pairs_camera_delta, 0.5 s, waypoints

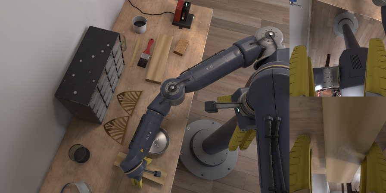R -10 377 1078, 16 43 89, 37 -86 35, 100. L 247 77 624, 0 39 92, -9 -92 39, 110. Camera 1153, 0 -39 -92

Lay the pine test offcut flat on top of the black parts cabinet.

R: position x=+0 y=+1 z=+1 rotation rx=-0.9 ry=-0.4 rz=+0.1 grip=-1 | L: position x=+1 y=-1 z=+0 rotation rx=+0.0 ry=+0.0 rz=+0.1
